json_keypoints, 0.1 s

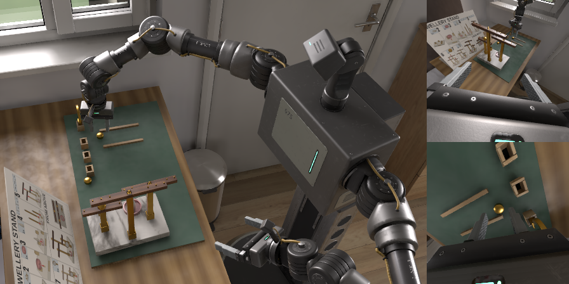R 518 -589 68, 0 0 -100, 90 -45 0, 46. L 416 140 357, 33 -83 -46, -94 -30 -13, 110. Base. Camera 885 645 1503, -38 -53 -76, -87 49 9
{"right": {"points": [518.0, -589.5, 188.3, 488.1, -574.4, 68.4, 547.4, -603.9, 68.2]}, "left": {"points": [376.4, 239.5, 412.0, 354.2, 120.7, 348.6, 477.0, 160.0, 365.2]}, "base": [0.0, 0.0, 0.000]}

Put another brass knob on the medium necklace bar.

{"right": {"points": [517.3, -592.1, 187.1, 487.6, -577.2, 67.2, 546.9, -606.7, 67.1]}, "left": {"points": [376.4, 239.8, 411.9, 354.2, 121.0, 348.5, 477.0, 160.3, 365.1]}}
